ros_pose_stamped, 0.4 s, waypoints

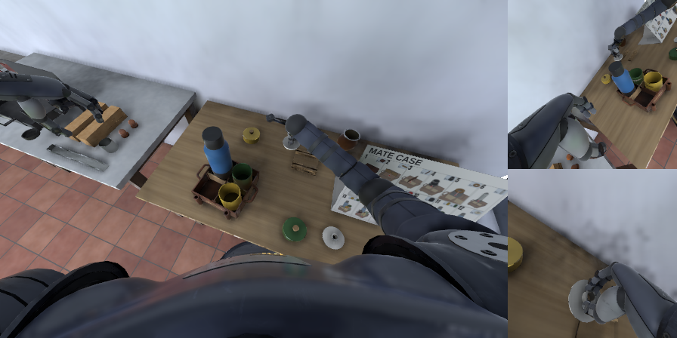R 607 -224 97, 1 -1 -100, 85 -53 1, 18, tips 15 29 124, 24 61 126, 5 63 125, -10 42 56, -22 41 51. L 455 389 400, 0 -1 -100, -64 77 0, 56, tips 15 -11 125, 24 -82 125, 6 -82 125, -10 -40 66, -21 -40 59. Base. Head -5 60. Camera 117 -5 704, 50 -4 -87, -9 -100 0
right_pose: {position: {x: 0.6073, y: -0.2236, z: 0.0971}, orientation: {x: 0.874, y: 0.486, z: 0.003, w: 0.005}}
right_gripper: {position: 0.0181}
right_thumb: {thumb_x: 0.0154, thumb_y: 0.0288, thumb_z: 0.1241}
right_index: {index_x: 0.0242, index_y: 0.0608, index_z: 0.1256}
right_middle: {middle_x: 0.0054, middle_y: 0.0630, middle_z: 0.1249}
right_ring: {ring_x: -0.0103, ring_y: 0.0419, ring_z: 0.0562}
right_little: {little_x: -0.0218, little_y: 0.0414, little_z: 0.0512}
left_pose: {position: {x: 0.4552, y: 0.3895, z: 0.3999}, orientation: {x: 0.341, y: -0.940, z: 0.003, w: 0.003}}
left_gripper: {position: 0.0561}
left_thumb: {thumb_x: 0.0150, thumb_y: -0.0109, thumb_z: 0.1246}
left_index: {index_x: 0.0238, index_y: -0.0819, index_z: 0.1254}
left_middle: {middle_x: 0.0061, middle_y: -0.0822, middle_z: 0.1252}
left_ring: {ring_x: -0.0099, ring_y: -0.0403, ring_z: 0.0663}
left_little: {little_x: -0.0212, little_y: -0.0396, little_z: 0.0594}
base: {forward: 0.0000, left: 0.0000, turn_left: 0.000}
head: {pan: -0.085, tilt: 1.047}

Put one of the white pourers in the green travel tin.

right_pose: {position: {x: 0.5556, y: -0.1439, z: 0.1312}, orientation: {x: 0.836, y: 0.549, z: 0.003, w: 0.002}}
right_gripper: {position: 0.0034}
right_thumb: {thumb_x: 0.0170, thumb_y: 0.0421, thumb_z: 0.1204}
right_index: {index_x: 0.0226, index_y: 0.0537, index_z: 0.1233}
right_middle: {middle_x: 0.0054, middle_y: 0.0571, middle_z: 0.1228}
right_ring: {ring_x: -0.0104, ring_y: 0.0429, ring_z: 0.0556}
right_little: {little_x: -0.0212, little_y: 0.0407, little_z: 0.0515}
left_pose: {position: {x: 0.4552, y: 0.3896, z: 0.4003}, orientation: {x: 0.341, y: -0.940, z: 0.003, w: 0.002}}
left_gripper: {position: 0.0562}
left_thumb: {thumb_x: 0.0156, thumb_y: -0.0112, thumb_z: 0.1246}
left_index: {index_x: 0.0239, index_y: -0.0821, index_z: 0.1255}
left_middle: {middle_x: 0.0063, middle_y: -0.0819, middle_z: 0.1252}
left_little: {little_x: -0.0209, little_y: -0.0396, little_z: 0.0595}
